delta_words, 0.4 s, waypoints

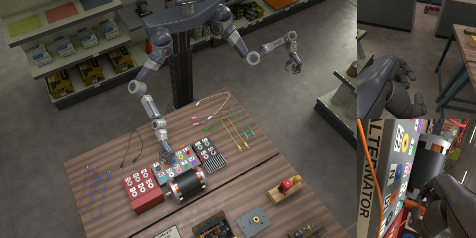R -167 1489 646, -39 50 -77, 89 0 -45, 1, tips 18 35 106, 19 57 108, 7 45 63, -10 43 56, -22 42 51. L 664 1382 1223, -41 73 -55, -80 0 60, 14, tips 17 -26 106, 17 -68 108, 6 -44 74, -10 -40 66, -21 -39 59. Base. Camera 1587, -5 84 54, 100 5 0

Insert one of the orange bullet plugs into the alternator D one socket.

R right 1 down 12 away 1 tipnear 1 tipright 3 close 1t502512494i502489494m500500500r499500500l501499501 L right 0 tipaway 0 close 1t500500500i500500500m500500500r500500500l500499500 B500500500
